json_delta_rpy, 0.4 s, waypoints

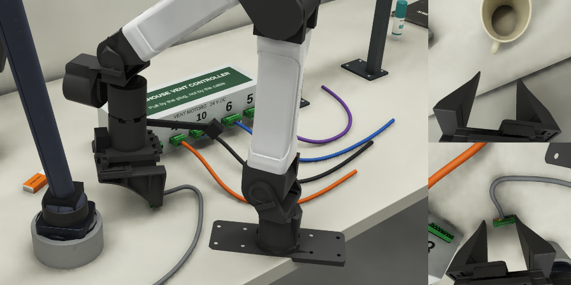R 139 -101 16, -3 2 -100, -94 -35 2, 58. L 301 239 129, 0 -4 -100, -6 100 -4, 75. Camera -773 -281 681, 85 8 -53, 12 -99 3

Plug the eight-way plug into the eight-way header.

{"right": {"position": {"x": 4.7, "y": -10.0, "z": 7.8}, "rotation": {"roll": 10.6, "pitch": 3.3, "yaw": 0.6}}, "left": {"position": {"x": -0.1, "y": 0.0, "z": 0.0}}}
